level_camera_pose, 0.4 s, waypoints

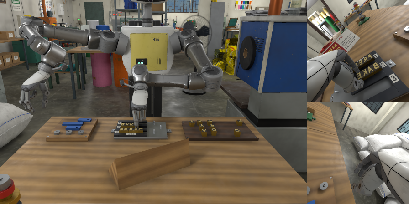R -476 346 891, 0 100 0, -69 0 -72, 29, tips 15 28 134, 25 73 135, 7 73 135, -11 44 72. L -72 440 933, -1 100 -3, -5 3 100, 11, tips 16 -32 134, 17 -71 135, 7 -48 68, -11 -47 60. Base. Camera 478, 0 34 94, 100 0 0
R381586473500600500431500428029t500500500i500500500m500500500r500500500 L482610483499600497495503600011t500500500i500500500m500500500r500500500 B500500500

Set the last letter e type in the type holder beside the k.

Rt499500500 L485604483499600496495504600010i500501500m500501504r500501503
